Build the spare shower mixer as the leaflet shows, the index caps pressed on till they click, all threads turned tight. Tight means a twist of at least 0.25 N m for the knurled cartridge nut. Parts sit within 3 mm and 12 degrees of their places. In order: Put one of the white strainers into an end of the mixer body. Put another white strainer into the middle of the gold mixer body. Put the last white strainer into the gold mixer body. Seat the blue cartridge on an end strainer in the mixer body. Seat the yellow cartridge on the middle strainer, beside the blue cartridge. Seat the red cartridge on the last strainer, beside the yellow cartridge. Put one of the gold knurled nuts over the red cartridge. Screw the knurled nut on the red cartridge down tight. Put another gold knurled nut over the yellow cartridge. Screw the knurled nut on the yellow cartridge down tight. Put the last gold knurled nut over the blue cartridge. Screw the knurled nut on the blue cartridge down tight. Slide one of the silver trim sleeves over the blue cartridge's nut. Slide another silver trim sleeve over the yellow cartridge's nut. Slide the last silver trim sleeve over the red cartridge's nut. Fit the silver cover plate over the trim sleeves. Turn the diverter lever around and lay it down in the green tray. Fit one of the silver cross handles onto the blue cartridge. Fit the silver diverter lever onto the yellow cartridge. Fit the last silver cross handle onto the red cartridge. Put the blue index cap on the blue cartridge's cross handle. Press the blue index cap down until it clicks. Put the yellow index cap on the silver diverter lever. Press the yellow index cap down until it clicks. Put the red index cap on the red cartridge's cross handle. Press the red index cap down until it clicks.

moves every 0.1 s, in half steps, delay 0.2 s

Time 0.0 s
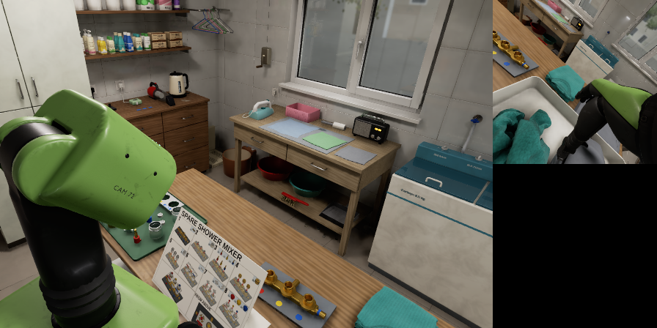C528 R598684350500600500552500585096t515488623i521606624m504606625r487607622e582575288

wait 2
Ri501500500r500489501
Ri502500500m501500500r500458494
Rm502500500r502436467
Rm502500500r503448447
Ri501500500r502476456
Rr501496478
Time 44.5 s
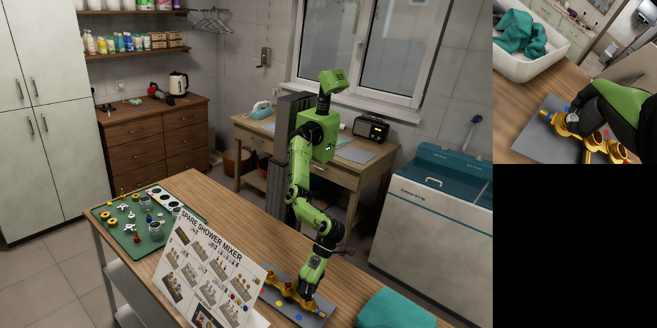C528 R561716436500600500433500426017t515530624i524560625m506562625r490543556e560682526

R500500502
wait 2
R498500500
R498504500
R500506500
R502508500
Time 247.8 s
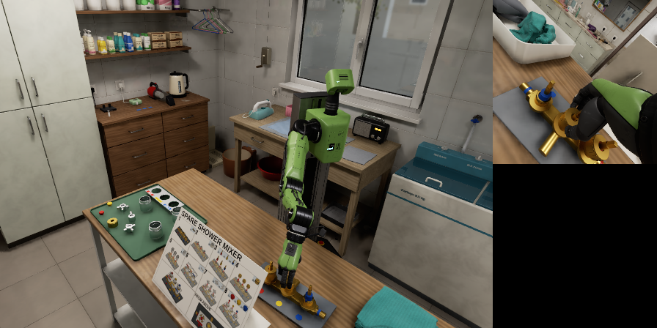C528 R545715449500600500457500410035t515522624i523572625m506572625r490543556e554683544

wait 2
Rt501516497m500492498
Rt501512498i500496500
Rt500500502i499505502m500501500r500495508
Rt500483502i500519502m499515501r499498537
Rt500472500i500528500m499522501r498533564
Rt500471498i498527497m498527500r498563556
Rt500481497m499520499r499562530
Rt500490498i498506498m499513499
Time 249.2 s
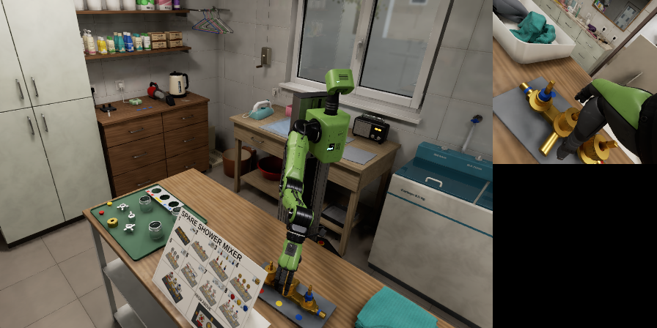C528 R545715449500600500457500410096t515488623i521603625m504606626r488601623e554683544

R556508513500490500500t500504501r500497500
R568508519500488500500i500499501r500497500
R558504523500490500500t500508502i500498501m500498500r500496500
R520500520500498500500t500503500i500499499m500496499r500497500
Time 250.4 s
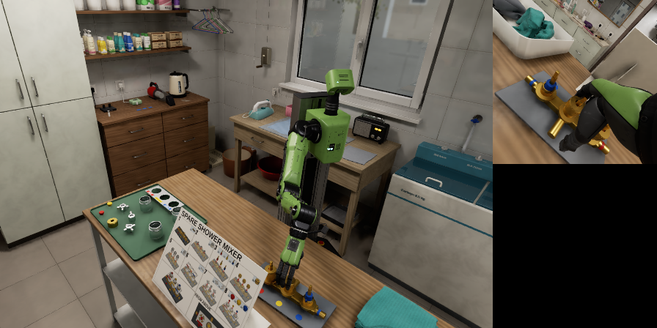C528 R547717457500600500451500413090t515498625i524604624m504602625r488602621e552692549

R549500453500476500500t500511500i499492500m500495500r500499500
R560500481500480500500i500495500r500499500
R554498509498488500500t500491498i500502499m500496500r500496500
R518498520498500500500t500493499i500500499m500490500r500489500
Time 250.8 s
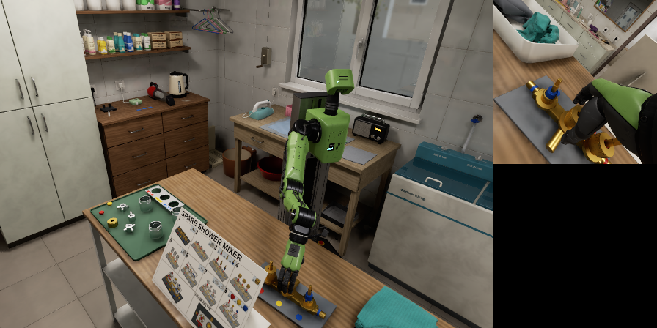C528 R550717449500600500460500408069t515510627i521590627m504598626r488600622e556684544

R476500514500510500500t500496499i500497499m500489500r500489500
R454500511500516500500t500501499i500497499m500490499r500489500
R450502517500518500500t500504500i500496500r499502500
R450500527502518500500t500503500i500495500m499500500
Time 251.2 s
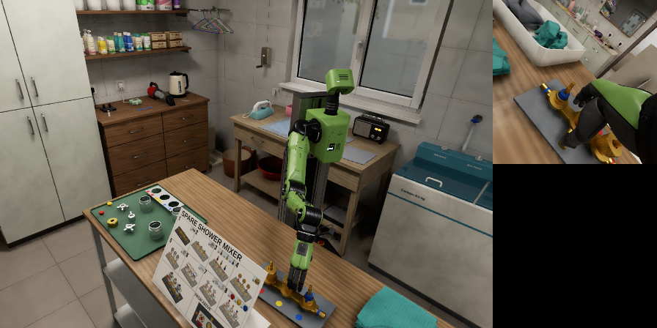C528 R554716451500600499462499408067t515506625i521588626m504588626r489594622e557688545

R454500529502518500500t500504500i500494500m499500500
R470500502502508500500i499499500
R492500468500492500500t500503500
R527498454500480500500i500499500m500498500
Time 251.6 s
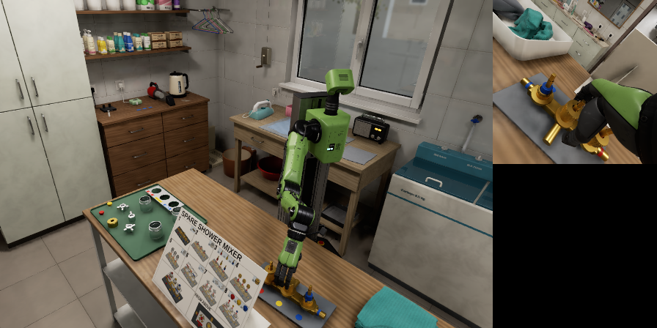C528 R545716454500600499451499413065t515510625i522590625m504589626r488595622e552689547

R555500461500476500500t500507499i500495500m500496499
R564500487500482500500t500499500i500498500m500498500r500499500
R558498513500490500500t499500500i500495500m500495500r500491500
R520500524498500500500t500498500m500495500r500489500
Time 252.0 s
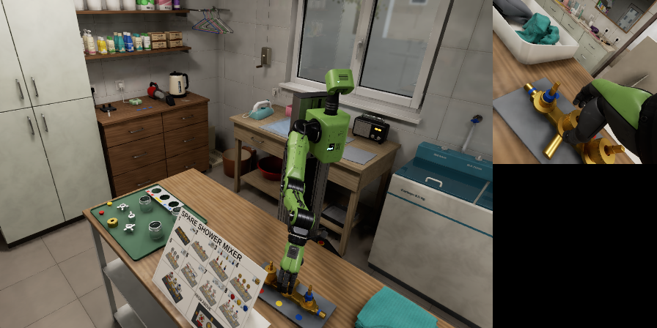C528 R549717447500600500461500408059t515513625i521585625m504588625r488596622e557682542

R478500520498510500500r500489500
R454500517500516500500t500501500m499500500r500492500
R450500521502518500500t500509499i500495500m500499500r499499500
R452500531502520500500t501515498i500492499m499494499r499499500
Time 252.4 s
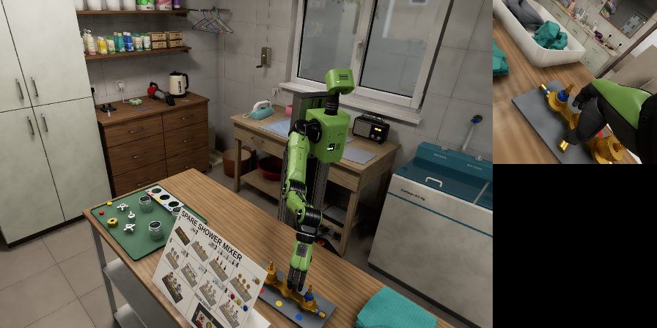C528 R554716450500600499462499407054t515513624i521581625m504583625r489589622e557687545

R458500533502518500500t501516498i499490499m499491499r500498500
R472502508502508500500t501509499i498486499r500498500
R494500472502492500500t499488502i498492500m500498501r500495500
R529500456502480500500i500496500m500501501
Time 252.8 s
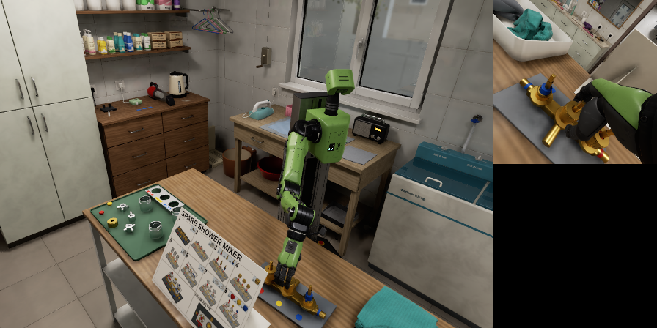C528 R545716454500600499451499413044t516526623i522587625m504582625r488586622e552689547

R559500459500476500500t499486501
R566500487500482500500t500493500i500502500
R556498513498490500500t500498500i500502500
R518500524498500500500
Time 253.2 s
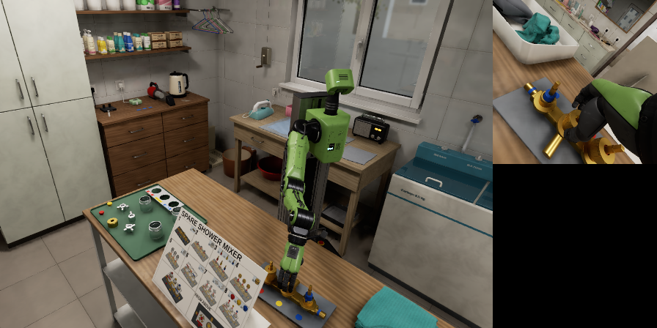C528 R549717447500600500461500408049t515515625i521578625m504580625r488582622e557682543

R478500520500510500500
R456500519502516500500r499496499
R448500523502518500500r498492499
R448500533502520500500r499491499
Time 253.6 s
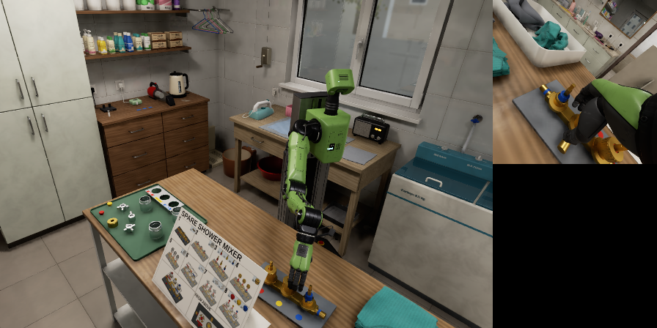C528 R554716450500600499463499407053t515513625i521580625m504580625r489587622e558687545

R456500535500520500500m499492499r500493499
R472500506502508500500i499493500m500491499r500499500
R490500470502494500500i499489500m500496499r500501501
R501498464500490500500i499491500m501500500r500502501
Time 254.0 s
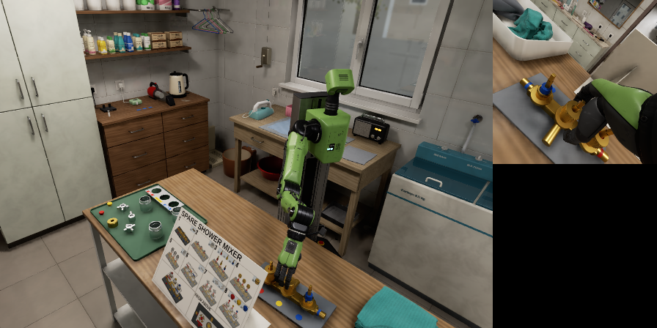C528 R545716454500600499451499413058t515513625i522589625m504582626r487579621e552689547

Ri500497500m500502500
Ri500501500r500501500
hold
R502500500500500500500i500502500
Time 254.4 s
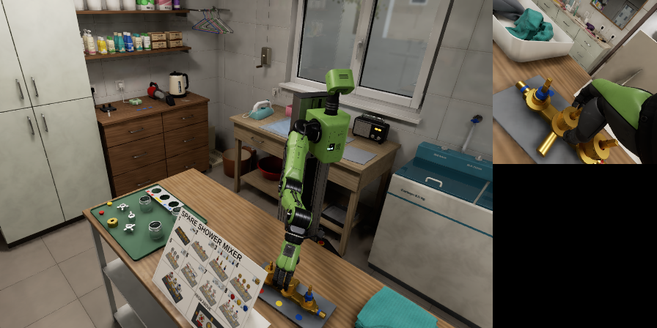C528 R544717449500600500455500411051t515513625i521577625m504579625r487580622e553684544

R526500488500490500500
R554500477500480500500i500501500
R564498491500482500500
R558500513500490500500
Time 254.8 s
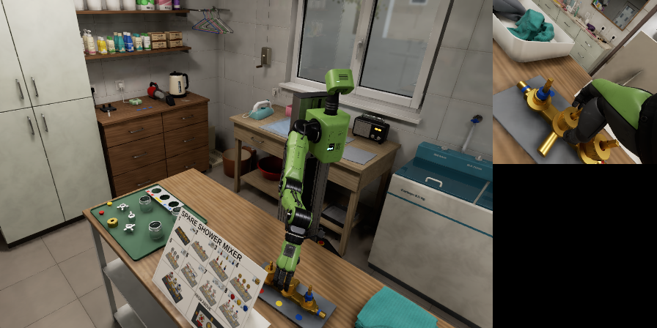C528 R546717448500600500457500410052t515513625i521579625m504580625r487581622e555683544

R520500522500500500500
R480500520500510500500
R454500519500516500500r500496500
R448500523502520500500r499492499
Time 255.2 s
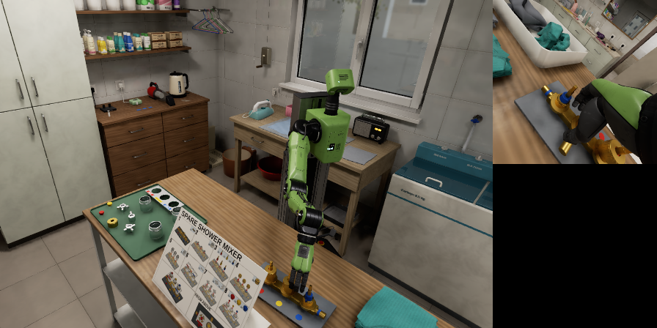C528 R556716449500600499465499406053t515513625i521580625m504580625r488584622e559686544

R450500533502520500500m499496500r499491499
R456502535502520500500m499492499r500493499
R472502508502508500500i499493500m499491499r500499500
R494500470502492500500i499489500r500502501
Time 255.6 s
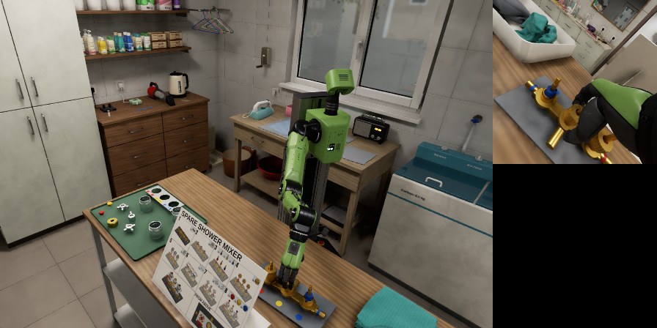C528 R547716453500600499454499411059t515513625i522587625m504587626r487580621e553688546

R525500454500480500500i499491500m501500500
R555500459500476500500i500497500m501502500
R564500487500482500500i500501500
R558496513498490500500
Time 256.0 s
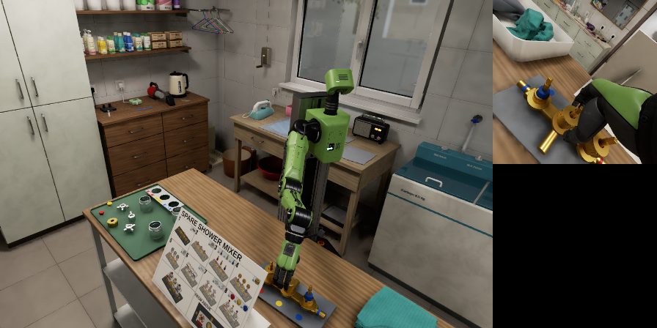C528 R546716449500600500457500410051t515513625i521579625m504578625r487580622e555683544

R520500524498500500500i500502500
R478500520500510500500
R454502519502516500500r500496499
R446502523502520500500
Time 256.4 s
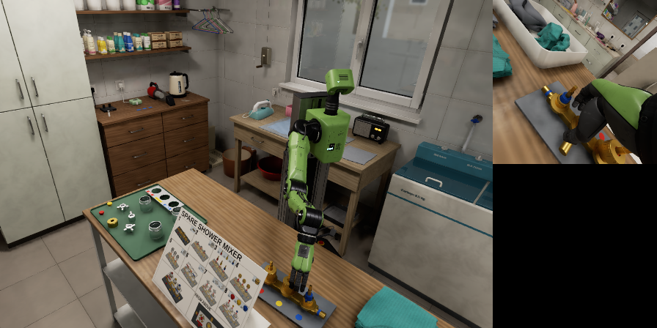C528 R556716449500600499465499406052t515513625i521579625m504580625r488584622e559686544

R448502533502520500500m499497500r499491499
R456502535502520500500m498492500r499493500
R472502508502508500500i499493500m499491500r500499500
R494500470502492500500i499489500r500501500
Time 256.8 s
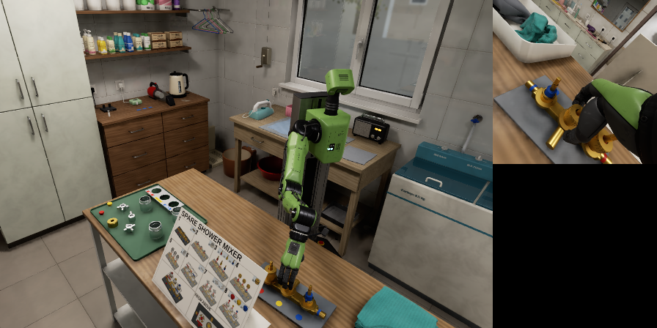C528 R547716453500600499455499411059t515513625i522587625m505587626r488581621e553688547

R527498454500482500500i499491500m501500500
R555500459500476500500i500497500m500502500r500502500
R564500487500480500500i500501500
R556498513500490500500
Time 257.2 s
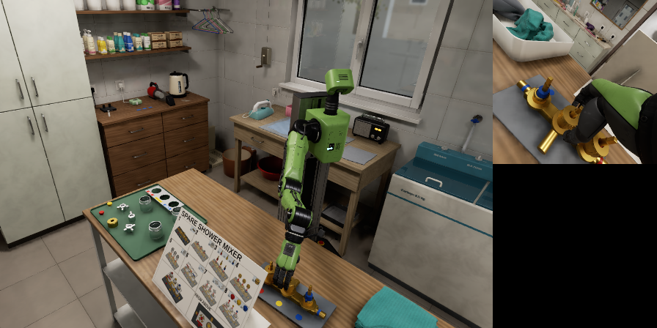C528 R546716449500600500457500410051t515513625i521579625m504578625r487580621e555684544

R520500524500502500500i500502500
R478500518500510500500
R454502519500516500500r500495500
R448502525500520500500
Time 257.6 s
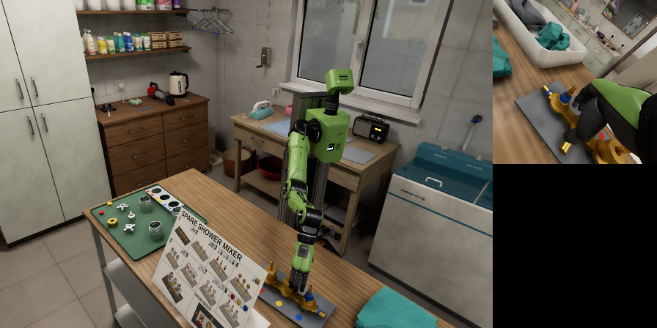C528 R556716449500600499465500406052t515513625i521579625m504580625r488585621e559686544

R450502533502520500500m500496499r499491500
R456500535502520500500m499491499r499492500
R472502506502508500500i499492500m500490499r500499500
R494500468502492500500i499488500
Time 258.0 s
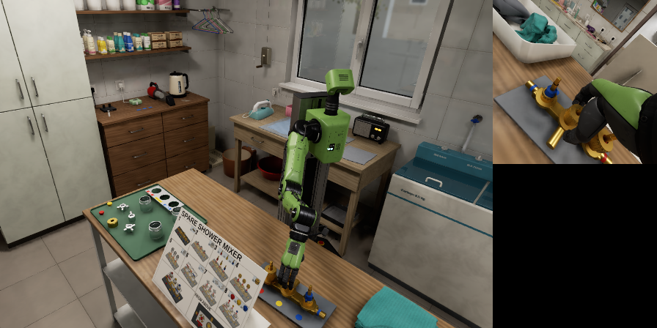C528 R547716453500600499454499411059t515513625i522587625m504587626r488581621e553689547

R525498454502480500500i499491500m500501500r500503500
R555500461500476500500i500496500r500502500
R564500487498482500500i500501500
R558498513498490500500i500503500
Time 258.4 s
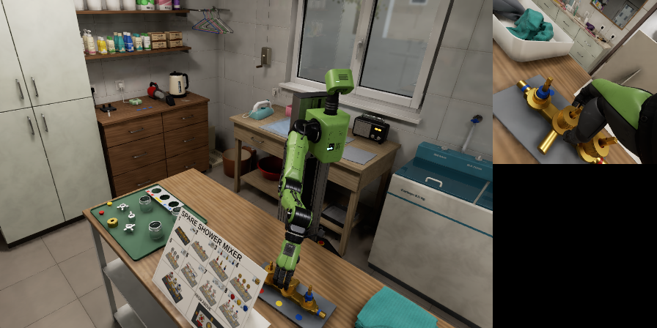C528 R546716449500600500457500410050t515513625i521578625m504578625r488580621e555683544

R520500524500500500500i500503500
R478500518500510500500
R454502519502516500500r500495500
R448502525502520500500r499492500
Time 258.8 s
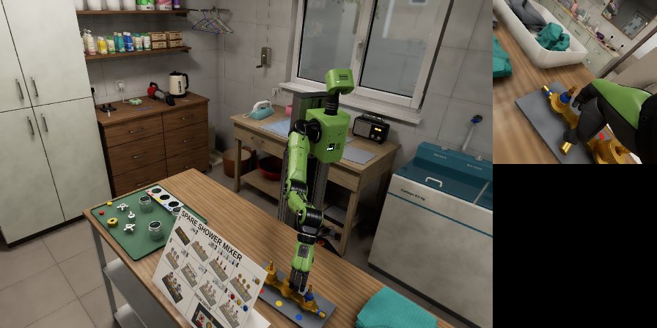C528 R556716450500600499465499406052t515513625i521579625m504580625r488585622e559686544

R448500533502520500500r499491500
R454500535502520500500m499491499r499492499
R466502510502510500500i498494500m499489499r500498500
R484500474502496500500i497489500m500491499r500501500
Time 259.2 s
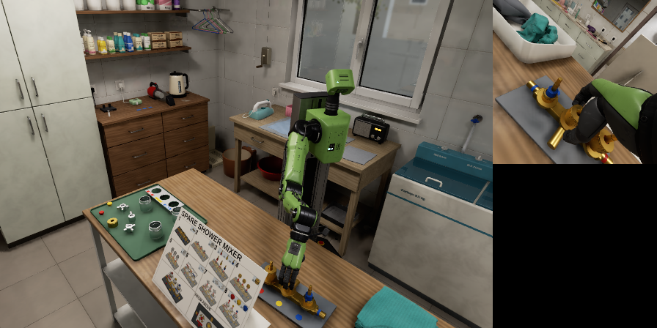C528 R548716452500600499455499411059t515513625i523585625m505589626r488581622e554688546

R500498466500490500500i498490500m500499500
Ri500497500m500502501r500502500
Ri501501500
Rm500502500
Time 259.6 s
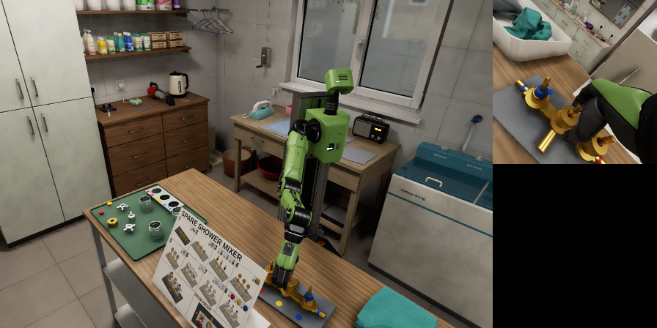C528 R544716450500600500455500411050t515513625i520579625m504577625r487580621e553684544

R500498500
R524500488500492500500i500501500
R554500475500480500500
R566498489500482500500
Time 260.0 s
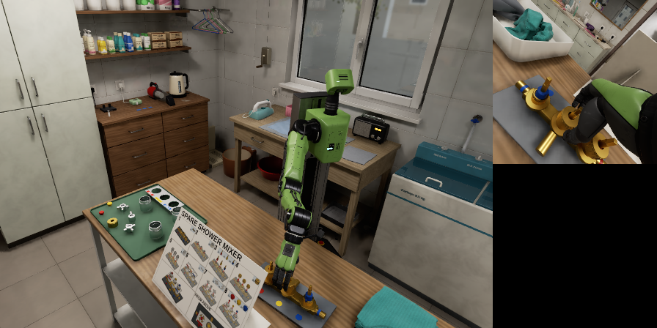C528 R544716450500600499455499411052t515513625i521580625m504580625r487581621e553684544

R558498513500490500500
R520500524500500500500
R478500520500510500500
R454500519502516500500
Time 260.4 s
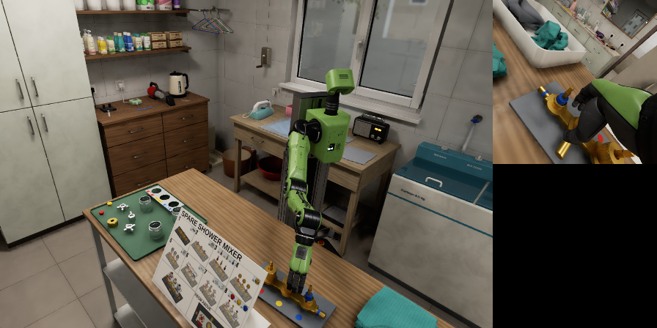C528 R556716448500600499465500406052t515513625i521580625m504580625r487581621e559685543

R448500523502520500500r499493500
R446500533502522500500m499498500r499491500
R449502539502522500500t500501500i500499500m498499500r499498500
R462502525504508504500t501506499i498493499m499496499r500499500
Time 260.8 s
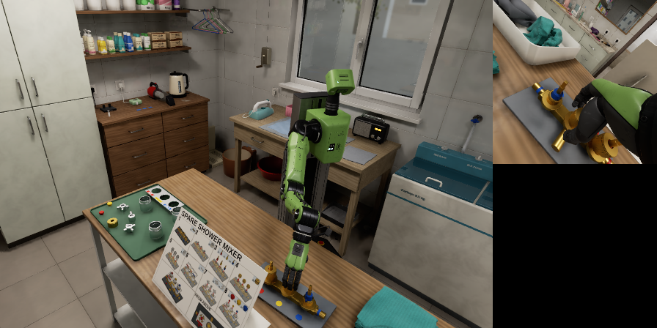C528 R550716451500600499458499409055t515513625i521580625m506586626r488586622e555687545

R482500500504492508500t501516498i497482499m500496499r500498500
R498498482504480510500t502526495i498478498m500493499
R504498478506478510500t502523495i499481498m500494499r500496499
R508498482504478510500t499487501i501501500m500498500r500501500
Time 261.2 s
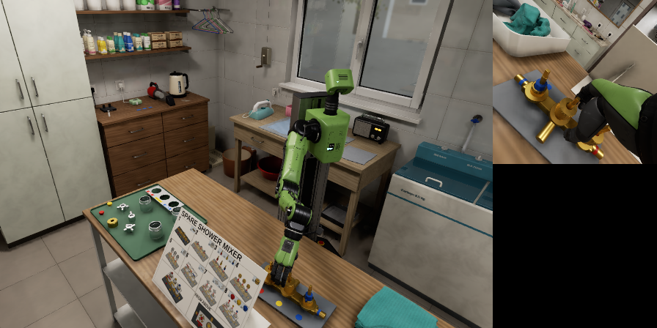C528 R542716454498600501454499411050t515519624i522583625m504584625r487581622e551688547

R514498488502476510500t500480503
R520498490502476512500t500479502i502507501m500501501
R516500492504476512500t500498501i501502501m500498501r500497500
R508500494502478512500t500506500m500496500r500495500
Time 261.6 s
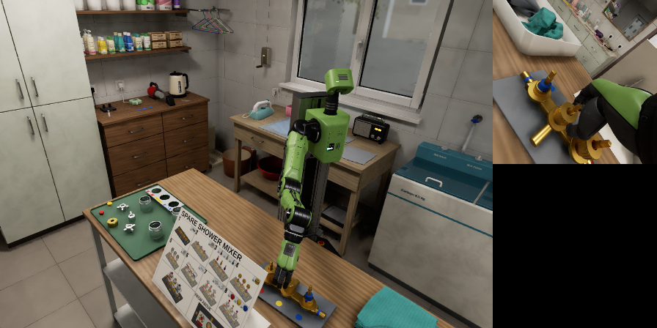C528 R543716451490599503469500405043t515521624i521578625m504579625r487579622e553684544

R502502498502482512500t500507500i499500500m500495500r500495500
R504502500502482512500t500506500m500495500r500495500
R506502500502482512500t500505500m500495500r500495500
R506500500500488508500m500495500r500495500
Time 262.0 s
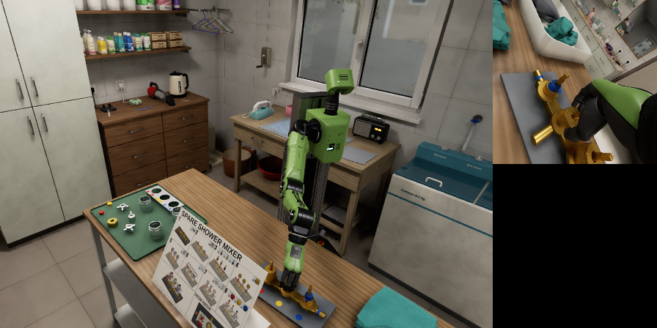C528 R545717450480598503485500401045t515518625i522580626m504576625r487576622e555684544

Rt500502499i500499499m500499499r500499500
Rt501514497i500492499m500496499
Rt502525493i500485498m500493498r500501500
Rt503531490i500484497m500490497
